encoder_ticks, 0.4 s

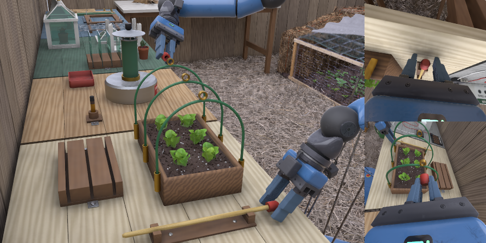R joints 14 32 55 59 -96 48, 624 -158 242, 9 86 -50, 84 21 50, 21. L joints 2 -21 92 -11 -37 18, 398 252 21, 56 13 -82, -23 97 0, 42. Torso joints 830. Base. Camera 634 872 522, -6 -90 -43, -100 6 1
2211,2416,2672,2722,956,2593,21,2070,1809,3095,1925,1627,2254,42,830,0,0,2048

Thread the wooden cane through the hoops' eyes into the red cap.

2212,2416,2673,2722,956,2594,0,2070,1809,3095,1925,1627,2255,2,830,0,0,2048
